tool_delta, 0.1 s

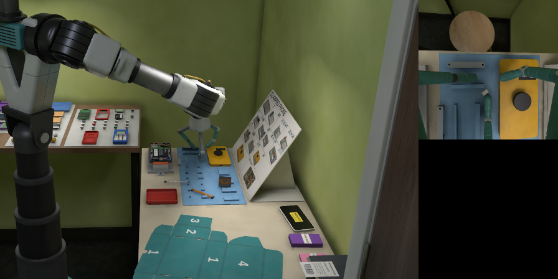R 6 879 1896, 7 95 30, 92 5 -38, 46, tips 0 -29 168, 26 15 168, -26 15 167. Base. Camera 1677, 2 39 92, 100 -4 0

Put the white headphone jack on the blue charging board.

R501504490500500500501t500500500i499500500m500500500 B500500500
